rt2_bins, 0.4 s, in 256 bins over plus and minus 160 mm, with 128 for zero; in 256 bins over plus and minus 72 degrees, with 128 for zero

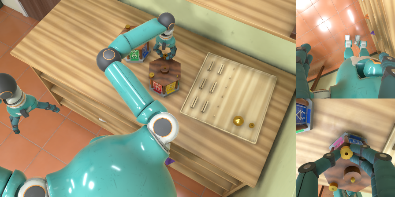R 454 -464 152, 0 0 -100, -65 -76 0, 15, tips 0 -17 145, 12 16 146, -12 14 146. L 300 146 377, 0 0 -100, 0 -100 0, 126, tips 0 75 145, 12 -74 147, -12 -74 147. Base. Camera -225 -51 1257, 41 -19 -89, -47 -88 -3

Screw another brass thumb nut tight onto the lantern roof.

0 128 128 124 128 128 128 255 128 128 128 128 128 128 128 128 128 128 128 128 128 128 128 0 128 128 128 128 128 128 128 128 128 128 128 128
